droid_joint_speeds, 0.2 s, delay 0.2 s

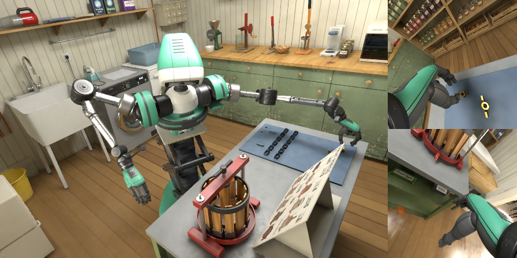R joints 32 127 -52 142 -129 12 -129, 367 -345 33, 0 -1 -100, 97 26 0, 96, tips 15 -12 123, 21 105 125, 4 106 125, -12 107 122, -28 104 102. L joints 69 66 -39 54 51 -64 30, 584 682 70, -1 0 -100, -69 -72 1, 30, tips 15 -24 125, 24 -69 126, 6 -69 126, -10 -40 66, -21 -39 60. Torso joints 155. Base. Camera 1212 -365 808, -81 30 -50, 40 91 -10

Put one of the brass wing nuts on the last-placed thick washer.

[0.00, 0.00, 0.00, 0.00, 0.00, 0.00, 0.00, 0.00, 0.000, 0.000, 0.000, 0.000, 0.000, 0.000, 0.000, 0.000, 0.000, 0.000, 0.000, 0.000, 0.000, 0.000, 0.000, 0.00, 0.00, 0.00, -0.01, 0.00, 0.00, -0.01, 0.69, 0.000, 0.000, 0.000, 0.000, 0.000, 0.000, 0.000, 0.000, 0.000, 0.000, 0.000, 0.000, 0.000, 0.000, 0.000, 0.000, 0.000, 0.000, 0.00]
